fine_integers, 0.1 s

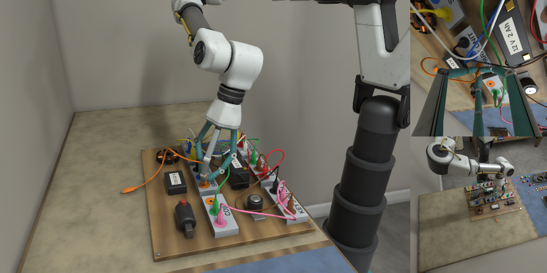R 442 -162 44, 26 -7 -96, -18 98 -12, 6, tips 0 -9 198, 7 5 199, -9 5 199. Base. Camera 785 384 474, -48 -76 -44, -85 53 0
44226,-16186,4440,-2827,28667,-1453,592,0,-944,19839,707,478,19921,-905,451,19928,0,0,0

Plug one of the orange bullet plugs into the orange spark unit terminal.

44288,-16256,4194,-2821,28669,-1463,1794,0,845,19151,-1683,-927,18721,1591,-949,18731,-3,5,0
